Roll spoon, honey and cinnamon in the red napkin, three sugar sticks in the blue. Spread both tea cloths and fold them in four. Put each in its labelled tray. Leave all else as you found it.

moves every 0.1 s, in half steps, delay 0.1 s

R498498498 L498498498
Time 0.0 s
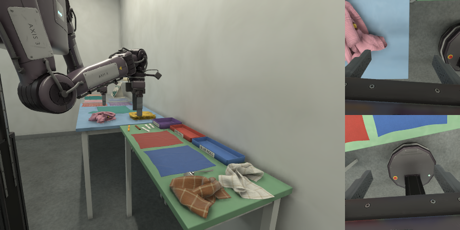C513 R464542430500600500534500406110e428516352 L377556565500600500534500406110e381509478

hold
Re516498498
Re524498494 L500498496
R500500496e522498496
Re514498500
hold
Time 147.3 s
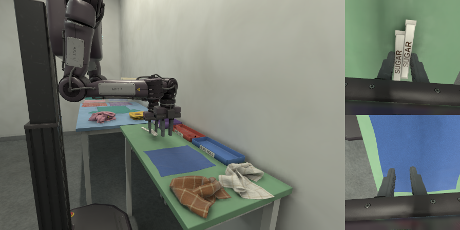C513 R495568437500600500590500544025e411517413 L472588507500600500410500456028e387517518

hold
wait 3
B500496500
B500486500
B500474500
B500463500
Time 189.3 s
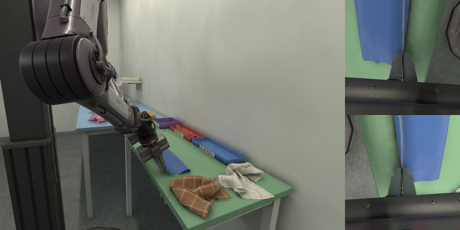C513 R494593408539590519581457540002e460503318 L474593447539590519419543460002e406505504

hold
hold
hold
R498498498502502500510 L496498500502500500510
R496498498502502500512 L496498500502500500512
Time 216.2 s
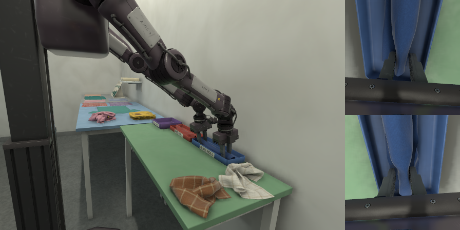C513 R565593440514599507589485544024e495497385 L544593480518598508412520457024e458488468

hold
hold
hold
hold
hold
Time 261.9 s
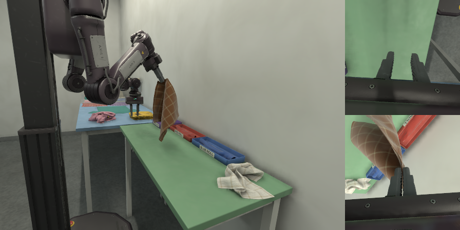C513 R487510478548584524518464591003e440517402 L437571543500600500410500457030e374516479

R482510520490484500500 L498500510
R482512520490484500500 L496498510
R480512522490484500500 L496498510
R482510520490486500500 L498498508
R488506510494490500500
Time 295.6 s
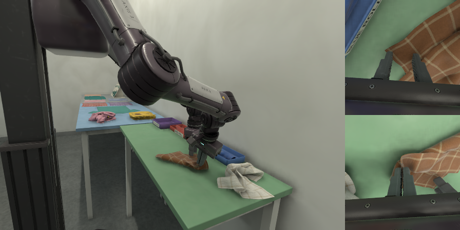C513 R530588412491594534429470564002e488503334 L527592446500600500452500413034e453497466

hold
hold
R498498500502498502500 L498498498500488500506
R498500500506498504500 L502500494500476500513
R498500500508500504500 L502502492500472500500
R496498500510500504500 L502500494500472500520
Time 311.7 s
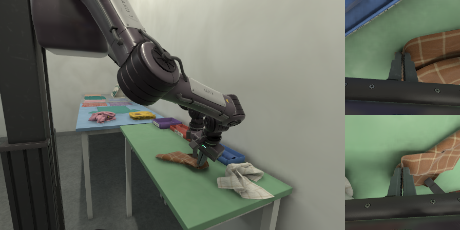C513 R530587414487590542430462560002e488504335 L527593446500600501486501401003e449500466

R488478530494500498500 L462462538
R488476528494500498500 L464464534500498500500
R486478526494500496500 L466464532500496500500e468516520
R482476528496500494500 L464462532502488498500e462518516
R478472532496498492500 L464462534502482494500
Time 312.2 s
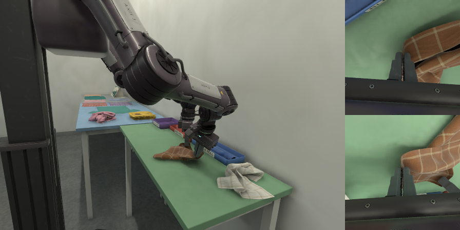C513 R527582422490593536429468562002e489504338 L518583456501600500490500400003e437507473

R474470534496496490500 L462464534502480492500
R472468536496496490500e494508516 L460462536502478492500
R468466534496496490500 L460462534502478492500
R466464530496496490500 L462462530502478492500
R466464526496496492500 L464462526502478492500e450520468
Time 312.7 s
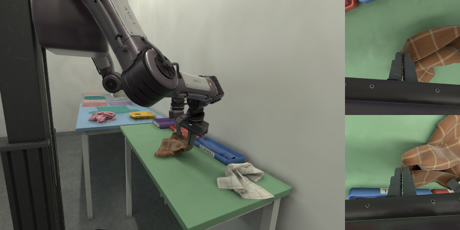C513 R520573431498595533424477561002e488506341 L508573465509600503510502401003e421514471

R468462522496496492500 L464460522504478492500e450518462
R470462516496496490500 L464460516504478492500e454514464
R472460510496498490500 L466460508502480490500e458510466
R474460504498498492500e510496504 L468458502502488492500e464506464
R476460500500500492500e520486494 L468458498504496494500e472502460
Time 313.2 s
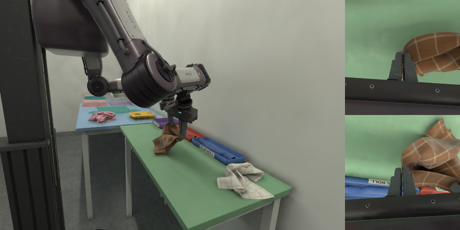C513 R512562436505595529421486560002e488506344 L498562470516598507530502405003e408518459

R476458496500500492500e526482492 L468458494504500494500e474500460
R470458494500500492500e526482494 L468458492504500494500e468500464
R468458492500500492500e528480496 L464456492504498494500e464498468
R466456492500500492500e540470500 L462454492504500492500e464496466
R464454492500500492500e564446502 L462454490502500492500e468494464
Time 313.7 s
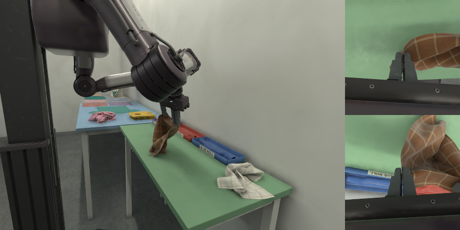C513 R504551435513595530420492560002e496500342 L489550468522597511531504405003e398517449

R464454490500500494500e580424508 L462456488502500494500e470492464
R462452486500500494500e582410516 L460456486504500494500e470490466
R460452484500502494500e580400530 L460454484504500494500e462490478
R460452484500502494500e572390546 L458452482504500494500e454490490
R460454484500500494500e558390554 L458456484502500494500e458488490
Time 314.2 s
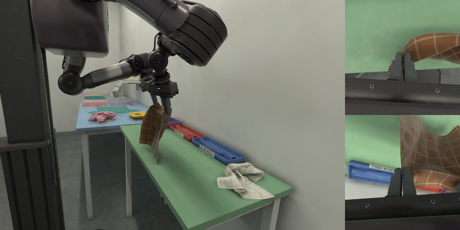C513 R494538431520593531420497561002e517475348 L479537464528595514531505405003e386515441

R474470488498500496500e532428538 L474472490e478492490
Le498498496
hold
hold
L498500500
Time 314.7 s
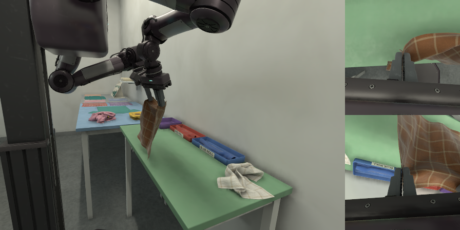C513 R491533429522593530421499561002e521466353 L475533462530594515531505405003e383513440

hold
R494498500500500498500
hold
hold
hold
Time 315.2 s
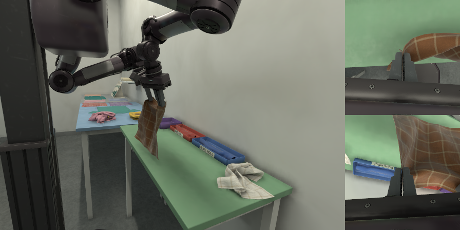C513 R490533429523593530421500561002e521466353 L474533462530594515531505405003e383513440

R498498500
hold
hold
hold
hold
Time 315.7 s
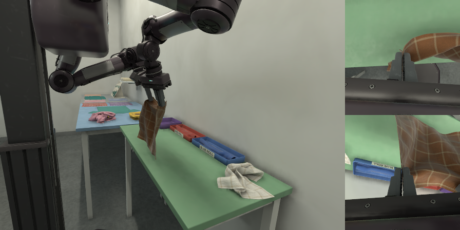C513 R490533429523593530421500561002e521466353 L474533462530594515531505405003e383513440

hold
hold
hold
hold
hold
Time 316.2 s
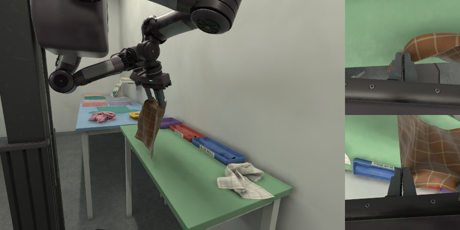C513 R490533429523593530421500561002e521466353 L475533462530594515531505405003e383513440

hold
hold
hold
hold
hold
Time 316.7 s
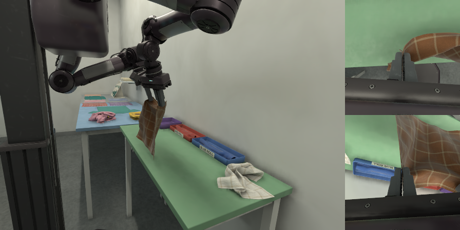C513 R490533429523593530421500561002e521466353 L474533462530594515531505405003e383513440

hold
hold
hold
hold
hold
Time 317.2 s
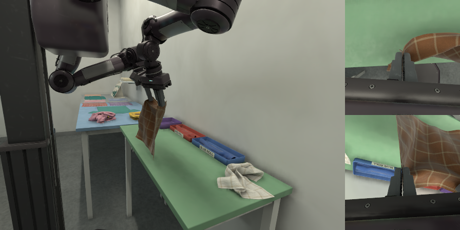C513 R490533429523593530421500561002e521466353 L474533462530594515531505405003e383513440

hold
hold
R494500498 L494500498
R476500484498498502500e506482510 L472500488500500502500e482492492
R456502470494494502500e510468522 L452502480498500504500
R450506466492492502500e508472528 L446506478496500506500
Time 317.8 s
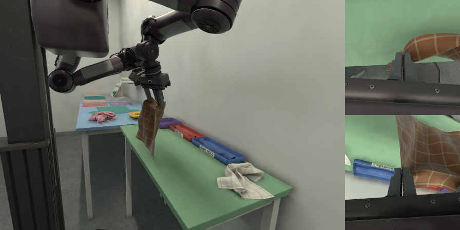C513 R487533427522593529420500560002e522463356 L471533461529594514531505405003e378511439

R454510470492494504500e506476526 L450512480496500508500
R462514476492494504500e506476526 L460514484498500508500
R472516482492494504500e504478524 L470516488498500506500
R480524488494496506500e500488512 L476524490496500506500
R482532492496498506500e498514494 L482534492496498506500
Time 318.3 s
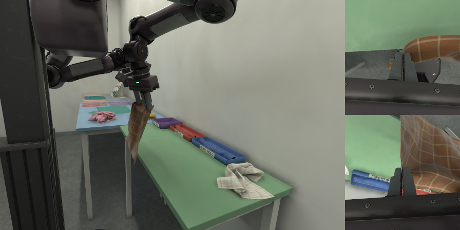C513 R477537420517596524417501555002e524457362 L460537456524597511530504405003e369508438

R484542492496500506500e494534484 L484544492496498506500
R488550492498500506500 L488552494496500506500
R490554496498500506500 L490554496498502506500
R492554496498500506500 L494552496498500506500
R494550498498500506500 L496550498496500506500
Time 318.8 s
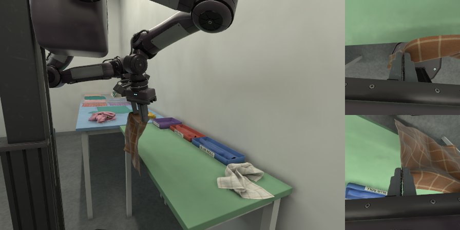C513 R474551419511597521417498555002e521466357 L457550455518598509530503405003e367509451

R498546498498500506500 L496548498496500506500
R498546498498500506500 L496546496496500506500
R496544500498498506500 L498546498498500506500e516510538
R496544500498498506500 L498546498498500506500
R500544500496500506500 L498544500496500506500
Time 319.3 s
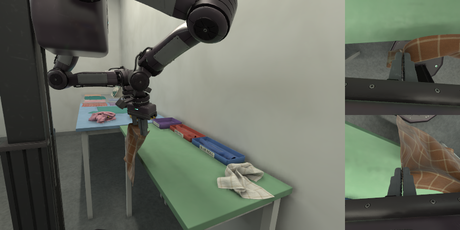C513 R473564419505598518416494555002e519472354 L456564454511599506530502405003e370511463

R500540500496500506500 L498540500496500506500
R498538500498500506500 L500538500498500506500
R500538500498500506500 L502538500498500504500
R506536502498500504500 L506536504498500504500
R512534506498500504500 L512536506496500504500
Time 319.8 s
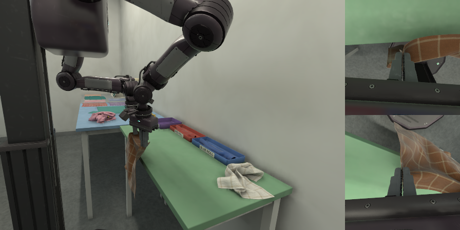C513 R474576419500599515417491555002e517476354 L457575455506600504530502405003e375512472

R516534508498500504500 L518536506496498504500
R522532510500500504500e500502510 L520532510498500504500e536508516
R524528512500500504500 L524528510498500504500
R526524512498500504500 L526524512498500504500
R526518510498500504500 L526518510498500504500
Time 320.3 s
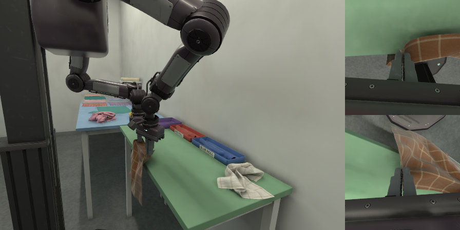C513 R480585422496599513417489555002e517477357 L463585458501600501530500405003e384514474

R528512512 L528512512498502502500
R530510516500498500500 L530510514500504500500
R536508518 L534508518500506498500
R540506518500498500500 L538506520500506498500
R542506520 L542506520500506500500
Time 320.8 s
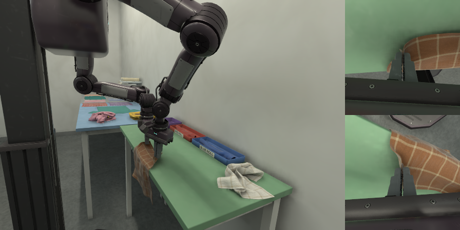C513 R489588426494599512417488555002e517477360 L472588462500600500527500404003e393516475

R542506520502496500500 L544504520500506500500
R544504520 L546504520502506500500
R546504520500498498500 L546504520502506500500
R546504522500498498500 L546502522500506498500
R546502524 L546502522500506498500
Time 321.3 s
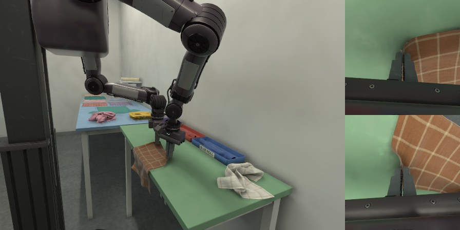C513 R502590432494599513416488552002e517476365 L485590468500600500521500402003e406515477

R546502522500498500500 L544502522500506500500
R542502520 L542502520500506500500
R540502518500496498500 L540502518
R540502518 L538502518500504500500
R538502518 L538500518500506500500
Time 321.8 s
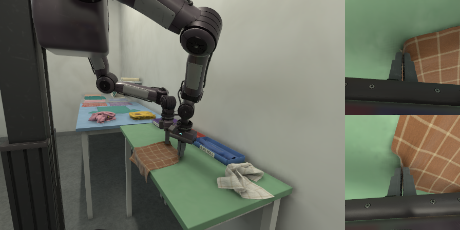C513 R514591438494599512414488550002e516476372 L497591474500600500516500401003e418513480

R538502518502498500500 L540500518500506498500
R538502518502496498500 L538500518500504498500
R538500516500496498500 L536500518500504500500
R536500518 L538500518500504500500
R538500518500498500500 L538500518502504500500
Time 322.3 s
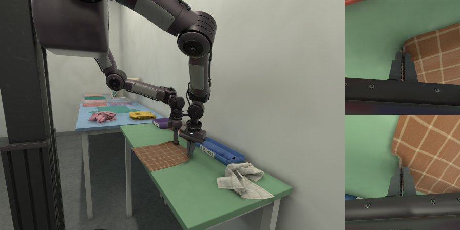C513 R525592444494599513413489548002e514476379 L508592479500600500511500401003e430508482

R538502516500496500500 L538500516500506498500
R534500514 L532500516
R518498508500498498500 L518498510500502500500
hold
hold
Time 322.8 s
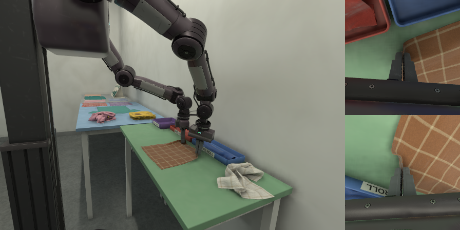C513 R534593448494599512412489546002e510477387 L517592484500600500508500400003e438504483

hold
hold
hold
R500498496 L500498498
hold
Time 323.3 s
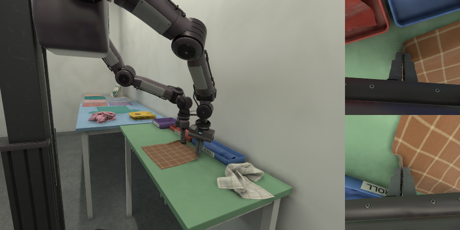C513 R534593448494599512412489546002e510477386 L516592484500600500508500400003e438504483

hold
R498498496 L498498498
hold
hold
R496500498 L498504498
R496502498 L498510498
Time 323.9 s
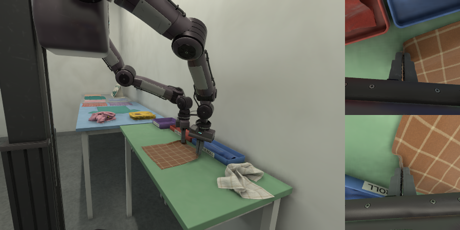C513 R534593447494599512412489546002e510477386 L517593483500600500508500400003e438504483

R498504498 L498512500
R498504496500500500510 L498510500500502500510
R500500496500500500507 L496506502500502500507
R504498494500500500513 L496500506500500500516
R506500492 L496500508
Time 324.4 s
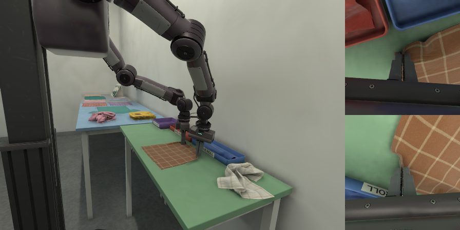C513 R534593447494599512412489546006e509477387 L517595484500600500508500400003e439503483

R506498494502500500515 L496500510500500500524
R506496494 L496500510
R508496494500500500508 L496500510502500500523
R506498494 L496500508
R504498494500500500508 L496500508500500500509
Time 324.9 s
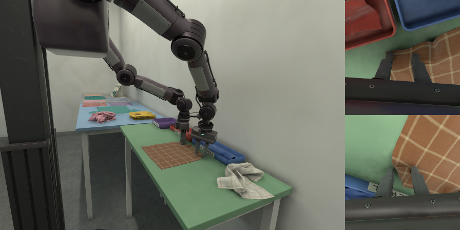C513 R537594446494599513412488546032e509478387 L517595486500600500508500400036e439503484

R506498494 L496500510
R506498494500500500508 L496500510500500500510
R504498494 L496500510
R504496494 L496498506
R502496494 L496498504
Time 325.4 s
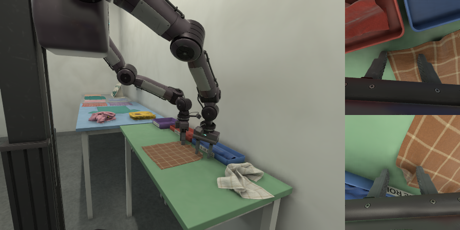C513 R539594445493599513412488546048e509478387 L516595489500600500508500400054e439502485

hold
hold
hold
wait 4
R500496494498512500500 L498494500
R506496490496524500500 L498490500
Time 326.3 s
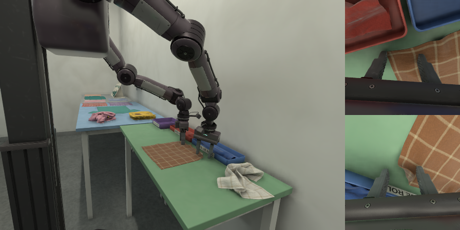C513 R540593444494599512414489550048e509478387 L516595490500600500508500400054e439502485

R506498488494526500500 L498488498
R506498488494526500500 L498486498
R506498488494528500500 L498486498
R506498488496528500500 L498486498
R506498486496524500500 L496484498500504500500
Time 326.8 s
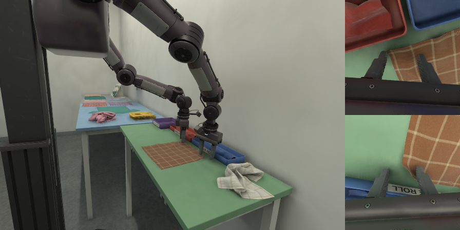C513 R542594442496600509430491571048e508479388 L516592490500600500508500400054e438503485

R508496482496520500500 L496484498500508500500
R508496486496520500500 L494484496500510500500
R510498484496520500500 L494482496500510500500e504494508
R506496484496520500500 L492482496500510500500e504494508
R504496484496520500503 L492484496500510500500
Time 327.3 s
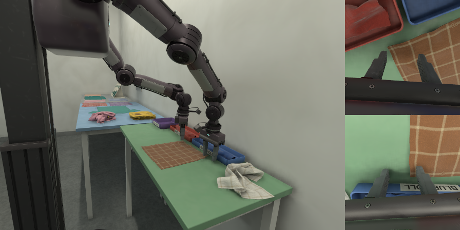C513 R546594438498600505445495584048e507480389 L515588489500600500499500400054e437503487

R502496488498520498500 L490486494500510500500
R498496490498520498500 L490486496500512500503
R496492492496524500500 L490486494500514500500
R492488494498528500500 L490488494500518500500
R486480494498530500500 L488490492500520500500
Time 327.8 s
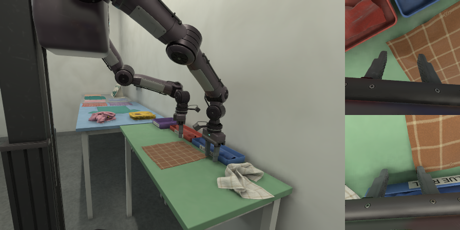C513 R546593437499600503465497594051e508480388 L513585488500600500486500401057e435503488

R484472490498530500503 L486490490500520500500
R480468492498528500500 L486488490500520500500
R480466492498528500500 L484490490500520500500
R478468492498530500500 L484492490500520500500
R476472492498530500500 L484492490500518500500
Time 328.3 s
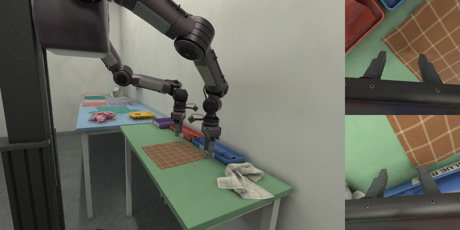C513 R542585435500600501494499600054e514478377 L510582486500600500467500406057e432504489

R476480494498530500500 L484494490500518500500
R478486494498530500503 L484496490500520500500
R478492494500530500500 L484498490500520500500
R478496494500528500500 L484498490500520500500
R476498496500528500500 L484498488500520500500
